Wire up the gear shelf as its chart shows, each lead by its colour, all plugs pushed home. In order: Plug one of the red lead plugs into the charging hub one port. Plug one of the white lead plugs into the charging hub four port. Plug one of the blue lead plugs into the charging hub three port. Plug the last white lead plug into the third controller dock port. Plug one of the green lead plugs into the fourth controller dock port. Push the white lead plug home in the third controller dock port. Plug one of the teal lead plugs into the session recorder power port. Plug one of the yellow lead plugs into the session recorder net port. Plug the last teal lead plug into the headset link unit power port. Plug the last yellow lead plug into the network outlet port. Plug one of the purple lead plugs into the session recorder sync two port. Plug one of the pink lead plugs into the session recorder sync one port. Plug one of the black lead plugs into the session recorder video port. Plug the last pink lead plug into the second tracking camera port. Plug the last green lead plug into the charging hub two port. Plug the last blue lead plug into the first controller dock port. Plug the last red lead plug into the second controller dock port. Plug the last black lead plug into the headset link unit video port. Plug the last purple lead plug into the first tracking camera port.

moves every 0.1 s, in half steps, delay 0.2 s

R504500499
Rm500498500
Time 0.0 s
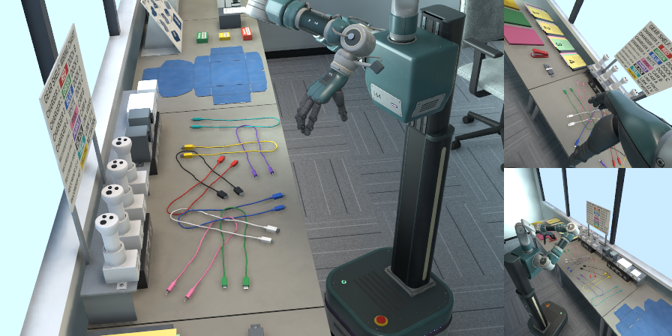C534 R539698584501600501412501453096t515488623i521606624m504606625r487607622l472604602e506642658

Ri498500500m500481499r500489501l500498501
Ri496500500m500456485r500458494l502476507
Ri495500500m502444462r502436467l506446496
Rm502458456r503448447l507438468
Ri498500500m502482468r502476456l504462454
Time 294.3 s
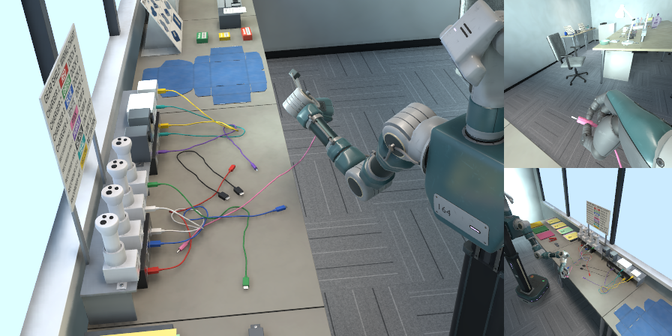C534 R543745682483573567597500525001t517535606i520555608m506545563r490544555l478542551e569736576

B448486500
B444484501
B442483501
B441483500
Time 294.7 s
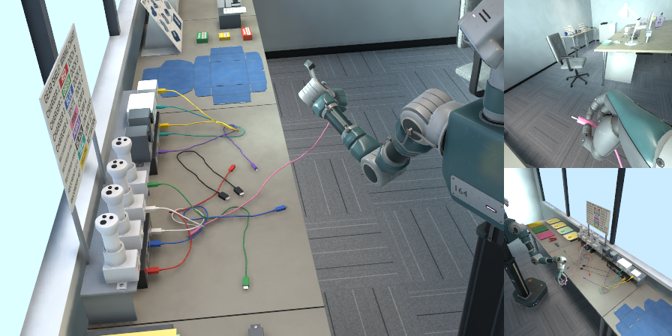C534 R557745698483573567597500525001t517534607i520555608m506545563r490544555l478542551e583736591

B441484500
B443484500
B446485500
B451486500
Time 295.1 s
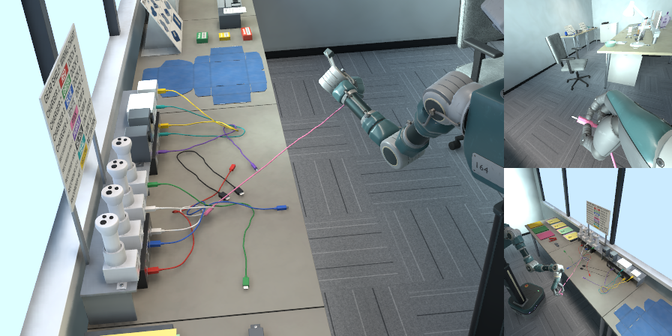C534 R574745718483573566597500525001t517534606i520555608m506545563r490544555l478542551e600736611

B456488501
B463489501
B471492500
B480494500
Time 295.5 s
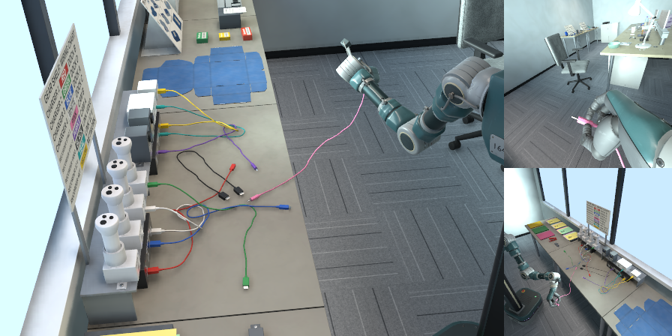C534 R589745735483573566597500525001t517535606i520555608m506545563r490544555l478542551e615736628

B488497500
hold
hold
hold
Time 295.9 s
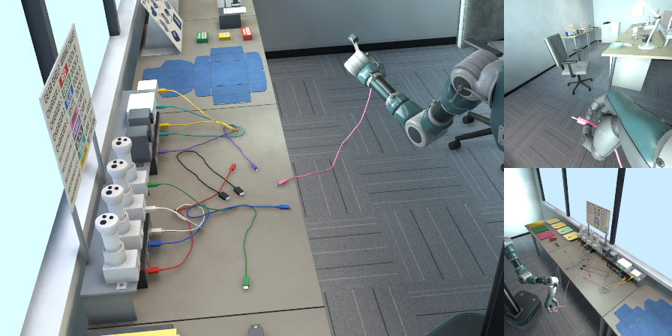C534 R595745742483573566597500526001t517534606i520555608m506545563r490544555l478542551e621736636

Rt502508496r500499500
hold
hold
hold
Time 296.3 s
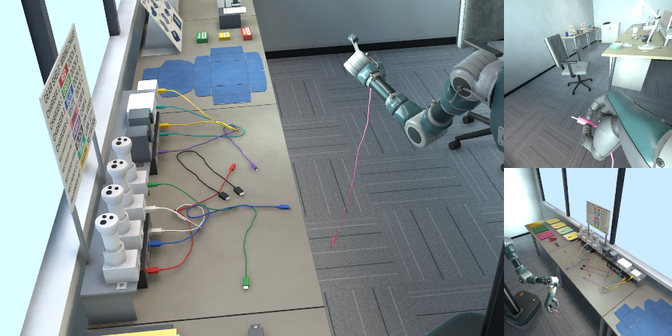C534 R595745742483573566597500525001t517534606i520555608m506545563r490544555l478542551e621736636

hold
hold
hold
hold
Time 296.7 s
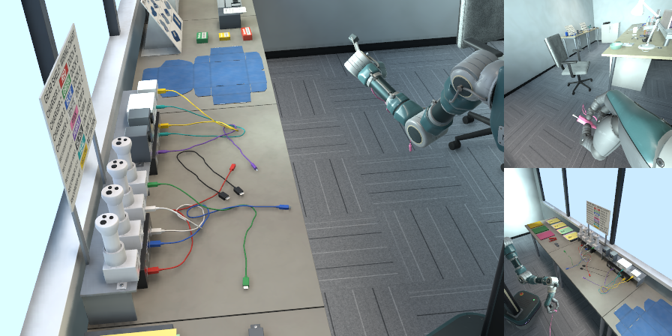C534 R596745742483573566597500525001t518534606i520555608m506545563r490543555l478542551e622736636

hold
hold
hold
hold
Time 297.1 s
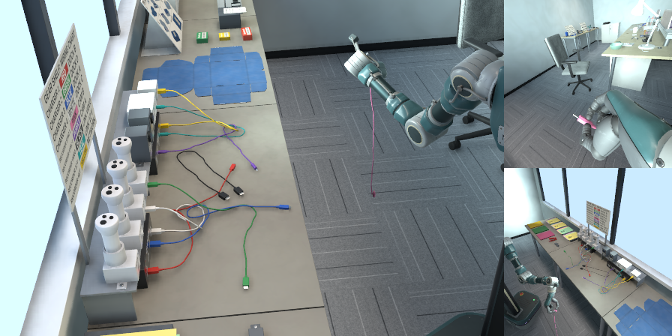C534 R596745742483573566597500525001t518534606i520555608m506545563r490543555l478542551e622736636

hold
hold
hold
hold
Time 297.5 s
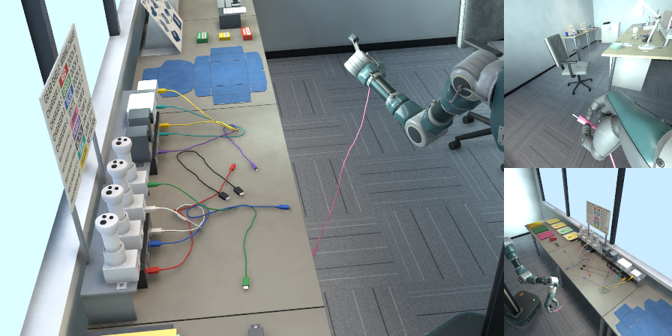C534 R595745742483573566597500525001t518534606i520555608m506545563r490543555l478542551e622736636

hold
hold
hold
hold
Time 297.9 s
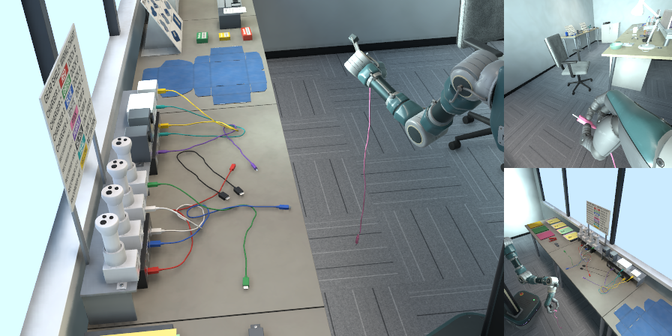C534 R595745742483573566597500525001t518534606i520555608m506545563r490543555l478542551e622736636

hold
hold
hold
hold
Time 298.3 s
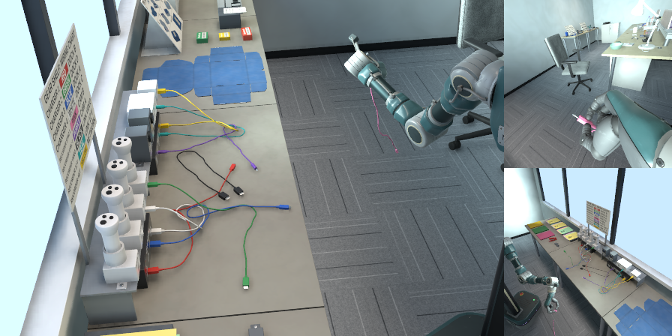C534 R595745742483573566597500525001t518534606i520555608m506545563r490543555l478542551e622736636

hold
hold
hold
hold
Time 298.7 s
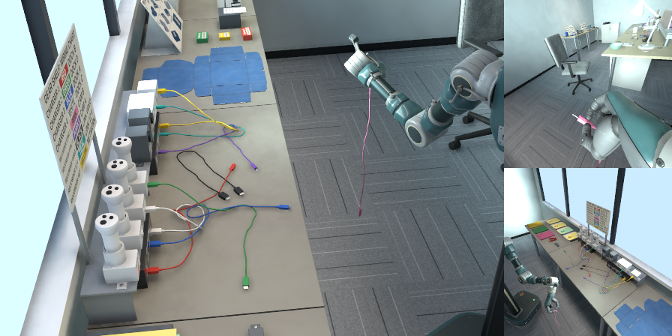C534 R595745742483573566597500525001t518534606i520555608m506545563r490543555l478542551e622736636

hold
hold
hold
hold
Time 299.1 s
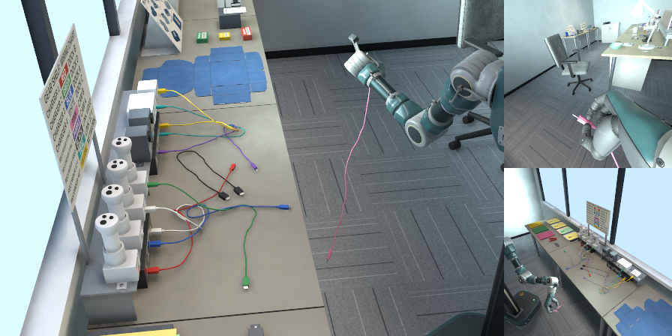C534 R595745742483573566597500525001t518534606i520555608m506545563r490543555l478542551e622736636

hold
hold
hold
hold
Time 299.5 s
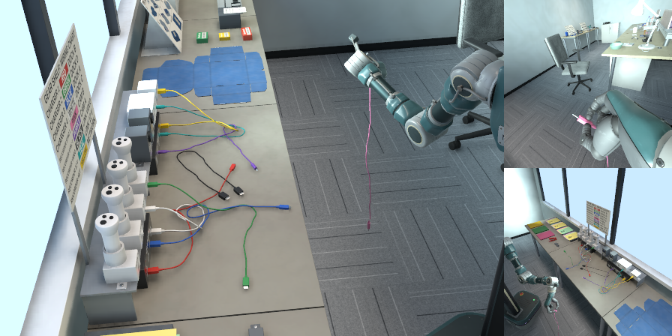C534 R595745742483573566597500525001t518534606i520555608m506545563r490543555l478542551e622736636

hold
hold
hold
hold
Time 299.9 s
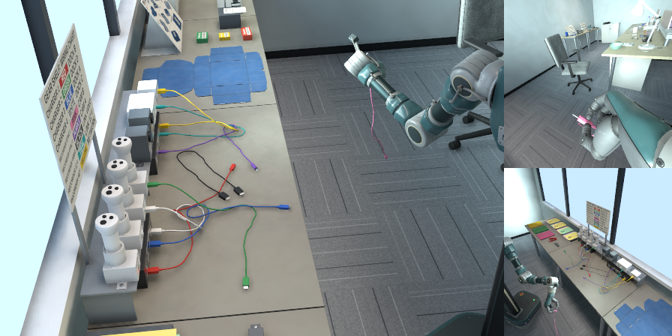C534 R595745742483573566597500525001t518534606i520555608m506545563r490543555l478542551e622736636

hold
hold
hold
hold
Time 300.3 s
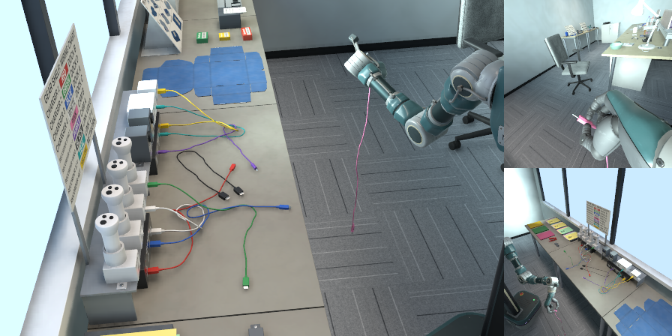C534 R595745742483573566597500525001t518534606i520555608m506545563r490543555l478542551e622736636

hold
hold
hold
hold
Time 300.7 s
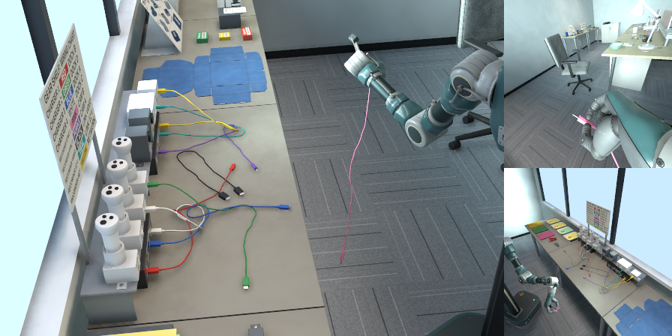C534 R595745742483573566597500525001t518534606i520555608m506545563r490543555l478542551e622736636

hold
hold
hold
hold
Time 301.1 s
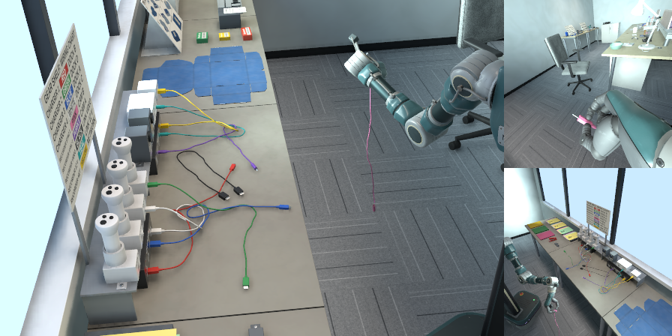C534 R595745742483573566597500525001t518534606i520555608m506545563r490543555l478542551e622736636

hold
hold
hold
hold
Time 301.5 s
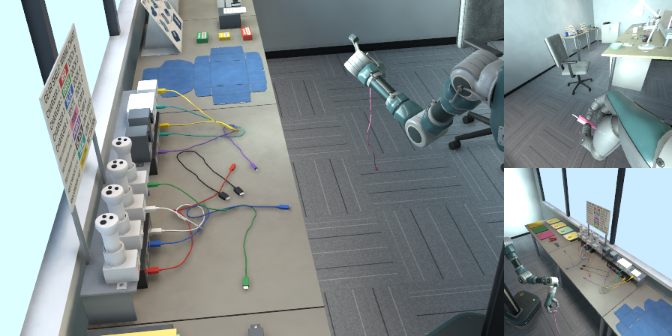C534 R595745742483573566597500525001t518534606i520555608m506545563r490543555l478542551e622736636

hold
hold
hold
hold
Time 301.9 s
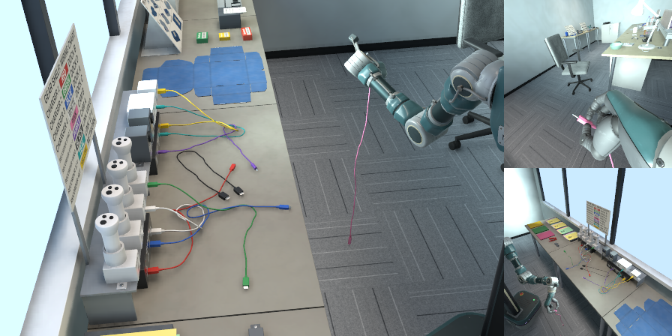C534 R595745742483573566597500525001t518534606i520555608m506545563r490543555l478542551e622736636

hold
hold
hold
hold
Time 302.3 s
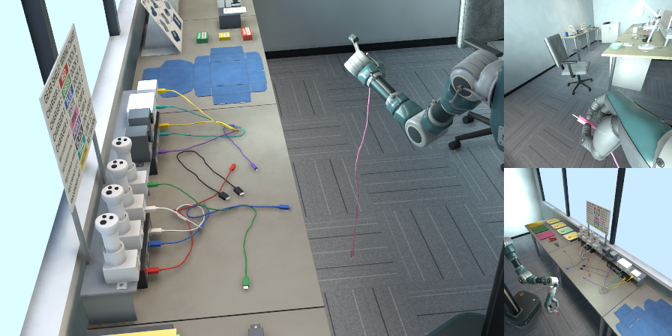C534 R595745742483573566597500525001t518534606i520555608m506545563r490543555l478542551e622736636

hold
hold
hold
hold
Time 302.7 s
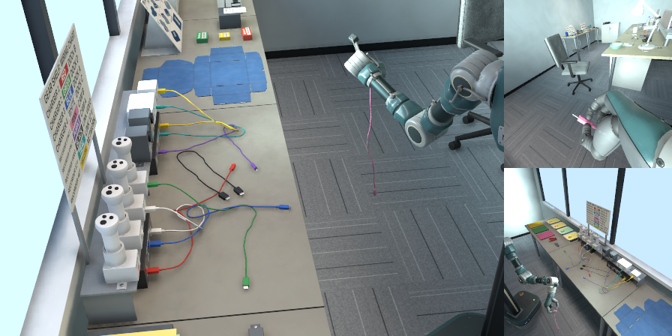C534 R595745742483573566597500525001t518534606i520555608m506545563r490543555l478542551e622736636

hold
hold
hold
hold
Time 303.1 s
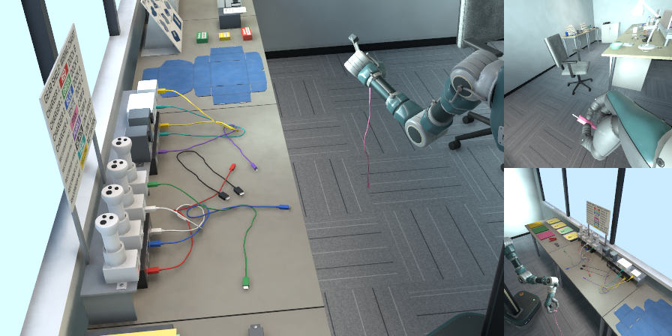C534 R595745742483573566597500525001t518534606i520555608m506545563r490543555l478542551e622736636

hold
hold
hold
hold
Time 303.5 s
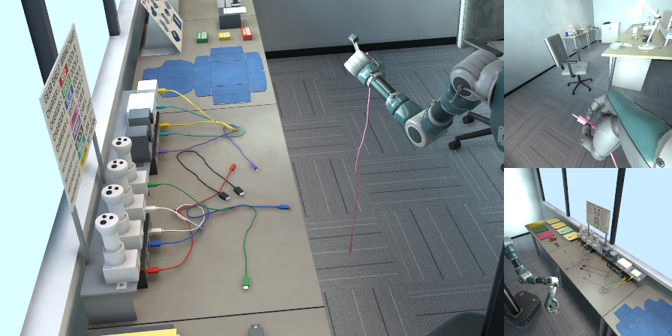C534 R595745742483573566597500525001t518534606i520555608m506545563r490543555l478542551e622736636

hold
hold
hold
hold
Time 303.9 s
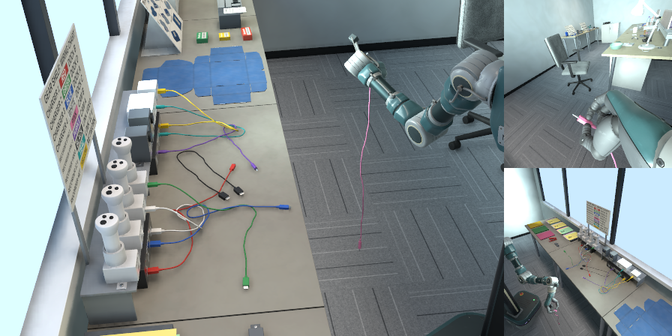C534 R595745742483573566597500525001t518534606i520555608m506545563r490543555l478542551e622736636

hold
hold
hold
hold
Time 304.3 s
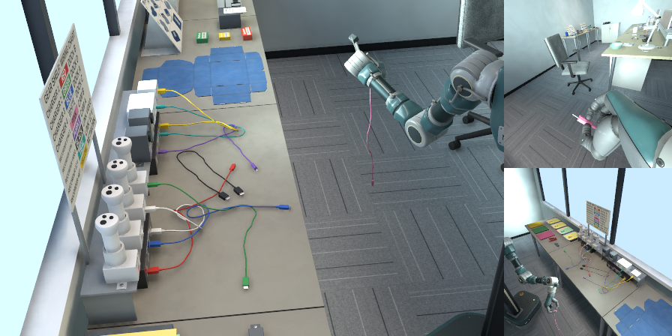C534 R595745742483573566597500525001t518534606i520555608m506545563r490543555l478542551e622736636

Rt502508496
hold
hold
hold
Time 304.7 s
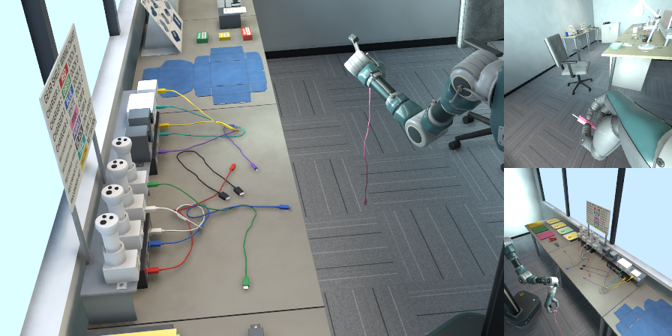C534 R595745742483573566597500525001t518534606i520555608m506545563r490543555l478542551e622736636

hold
hold
hold
hold
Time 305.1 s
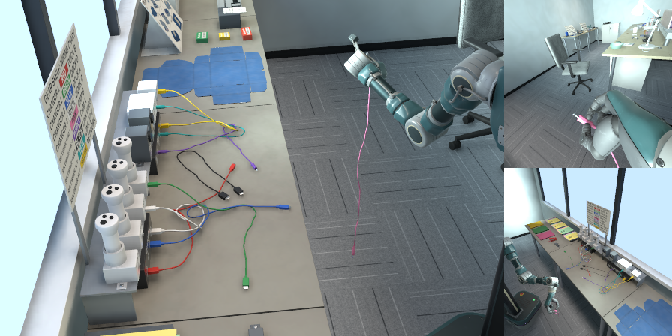C534 R595745742483573566597500525001t518534606i520555608m506545563r490543555l478542551e622736636

hold
hold
hold
hold
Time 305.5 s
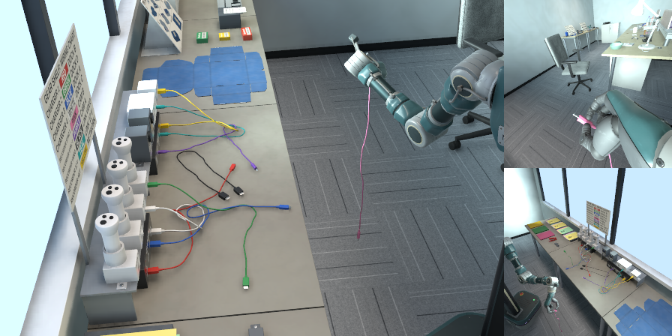C534 R595745742483573566597500525001t518534606i520555608m506545563r490543555l478542551e622736636

hold
hold
hold
hold
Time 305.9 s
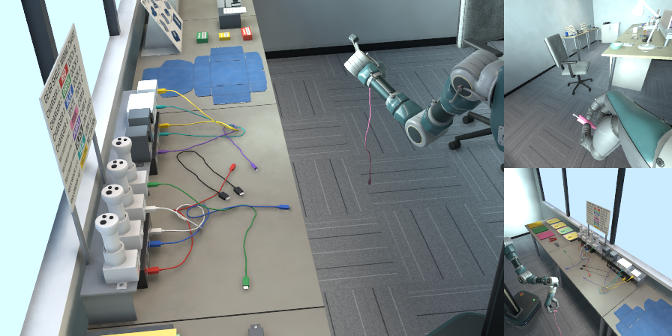C534 R595745742483573566597500525001t518534606i520555608m506545563r490543555l478542551e622736636

hold
hold
hold
hold
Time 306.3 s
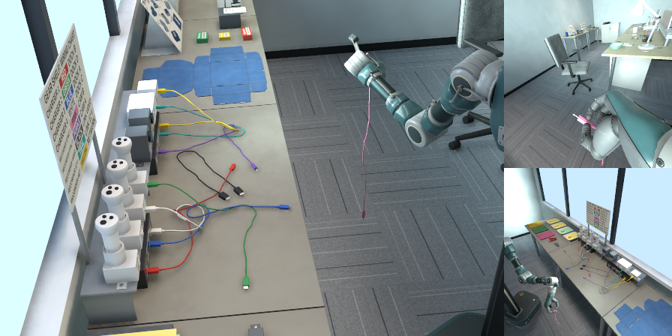C534 R595745742483573566597500525001t518534606i520555608m506545563r490543555l478542551e622736636

hold
hold
hold
hold
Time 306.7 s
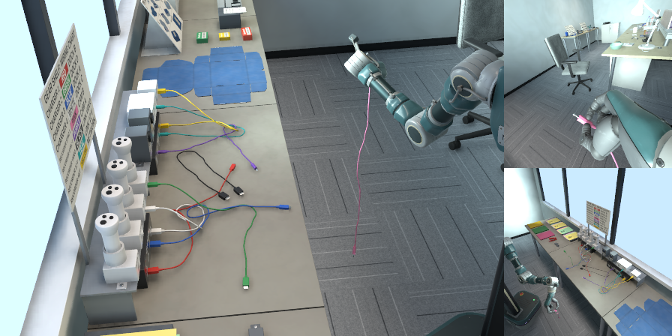C534 R595745742483573566597500525001t518534606i520555608m506545563r490543555l478542551e622736636

hold
hold
hold
hold
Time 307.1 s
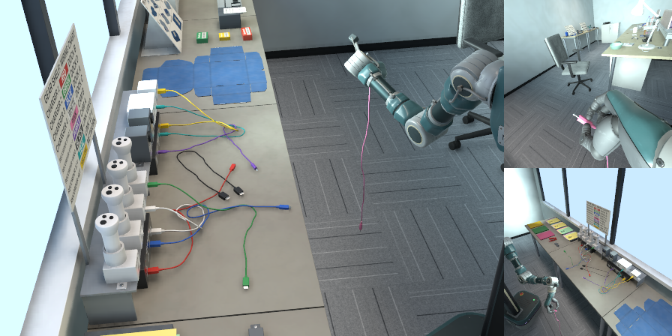C534 R595745742483573566597500525001t518534606i520555608m506545563r490543555l478542551e622736636

hold
hold
hold
hold
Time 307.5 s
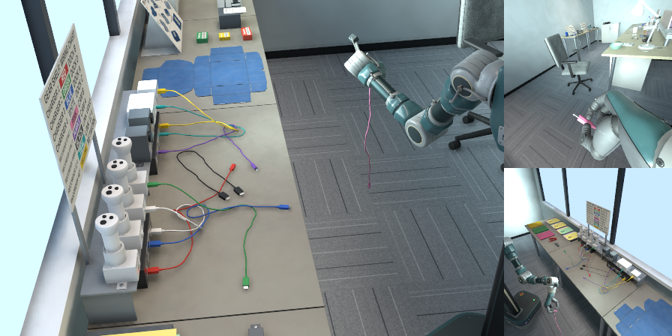C534 R595745742483573566597500525001t518534606i520555608m506545563r490543555l478542551e622736636

hold
hold
hold
hold
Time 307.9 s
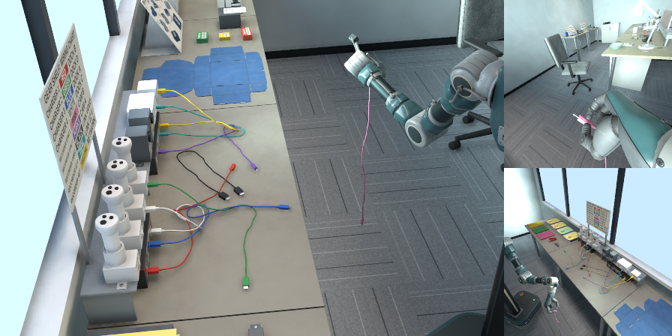C534 R595745742483573566597500525001t518534606i520555608m506545563r490543555l478542551e622736636

hold
hold
hold
hold
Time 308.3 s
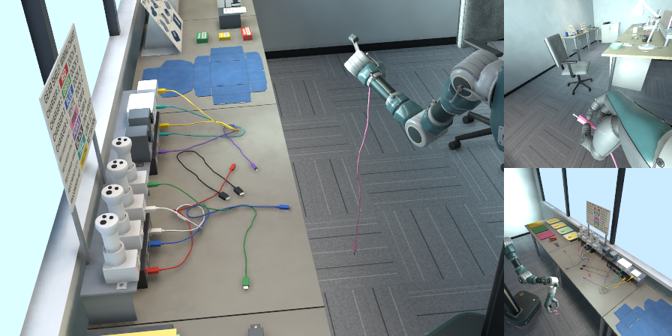C534 R595745742483573566597500525001t519534606i520555608m506545563r490543555l478542551e622736636

hold
hold
hold
hold
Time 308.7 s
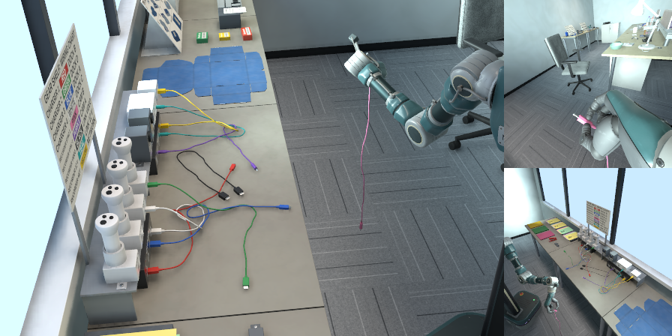C534 R595745742483573566597500525001t519534606i520555608m506545563r490543555l478542551e622736636

hold
hold
hold
hold
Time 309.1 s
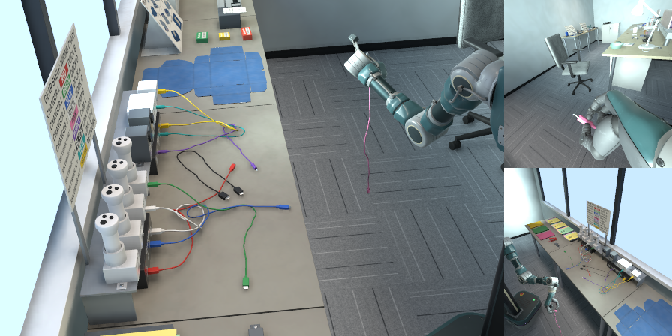C534 R595745742483573566597500525001t518534606i520555608m506545563r490543555l478542551e622736636

hold
hold
hold
hold
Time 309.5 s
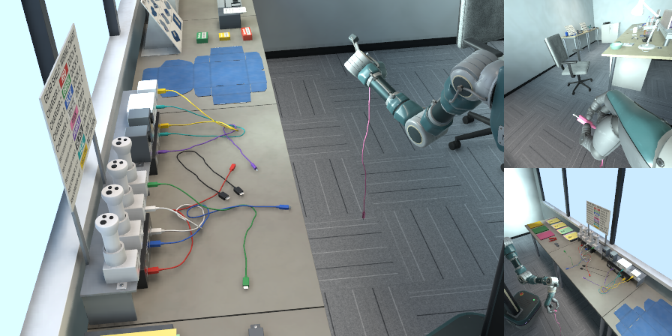C534 R595745742483573566597500525001t519534606i520555608m506545563r490543555l478542551e622736636

hold
hold
hold
hold
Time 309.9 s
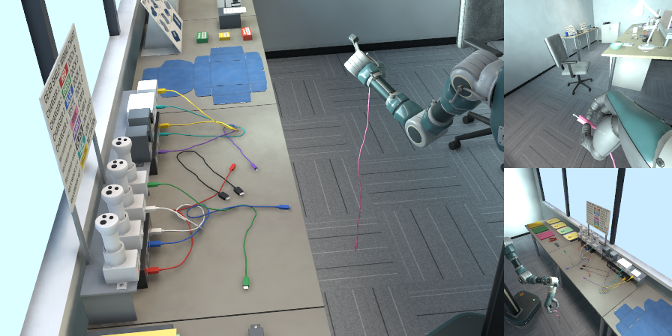C534 R595745742483573566597500525001t519534606i520555608m506545563r490543555l478542551e622736636

hold
hold
hold
hold
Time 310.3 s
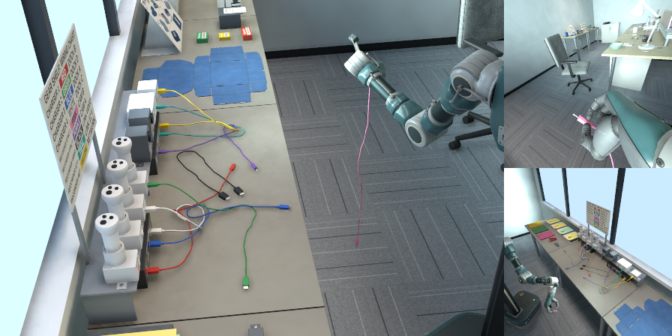C534 R595745742483573566597500525001t519534606i520555608m506545563r490543555l478542551e622736636

hold
hold
hold
hold
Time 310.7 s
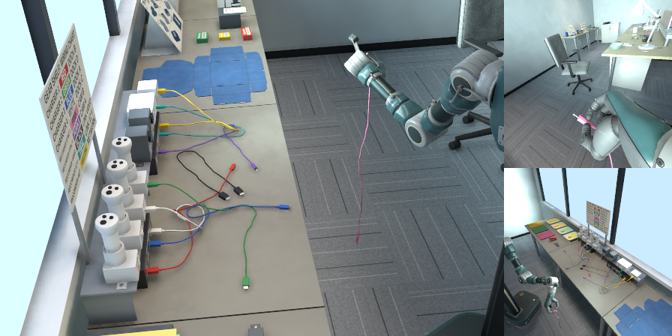C534 R595745742483573566597500525001t519534606i520555608m506545563r490543555l478542551e622736636

hold
hold
hold
R493484483503498501500
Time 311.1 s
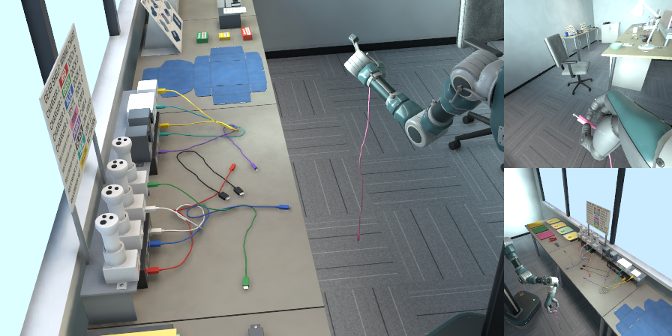C534 R595745742483573566597500525001t519534606i520555608m506545563r490543555l478542551e622736636

R486468464508498502500
R476448439512496504500
R469434422515494504500
R464424413517492503500t501509495i500491494e504520471
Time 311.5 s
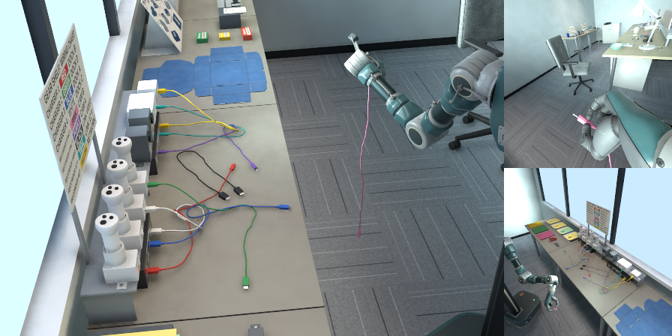C534 R594742739482571568596500526001t519534606i520555608m506545563r490543555l478542551e622737634

R463424412518492505500t502511494i501490493e503516476
R464424413518492505500t502513493i503488492e498512479
R465424415516492506500t502515492i503487491e492508484
R462424415516492506500t501516491i503485490
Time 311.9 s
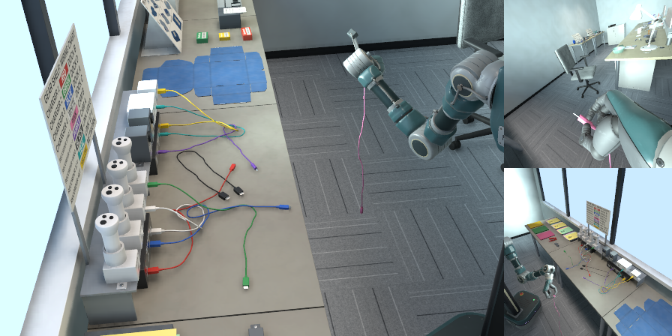C534 R586726722475562575595500531001t519534606i519555608m506545563r490543555l478542551e623742627

R463426416516492506500t502518490i504484488e462508472
R466432424516492506500e444510456
R471440431513494506500t502517490e443508454
R476448442512494504500e444504456
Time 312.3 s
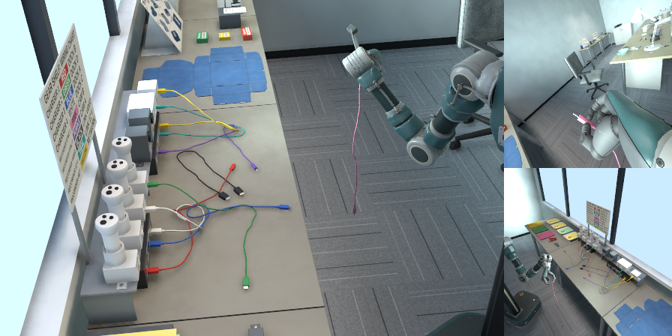C534 R579710704468551580593500537000t519535606i519555608m506545563r490543555l478542551e619744622

R481456453511496505500t501515491i503485489e456502467
R484466462508496504500t501514493i503486491e472498480
R491474472507498503500t500509496i502490494m500500499r499501499e477498484
R496486483t500507497i501492495r499501500e484500487
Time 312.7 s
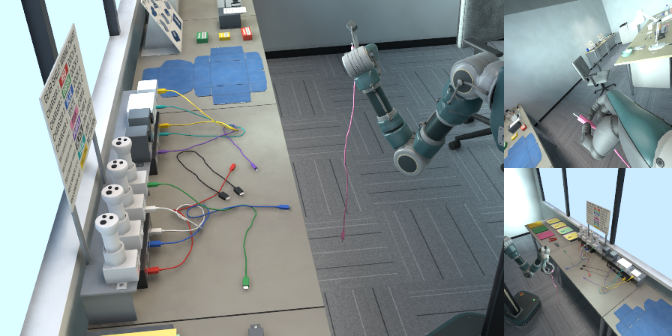C534 R573699691463542583591500541000t519535606i519555608m506545563r490543555l478542551e608746613

hold
R502498499
Rt501508496i502491494m500500501
Rt501510495i503489493
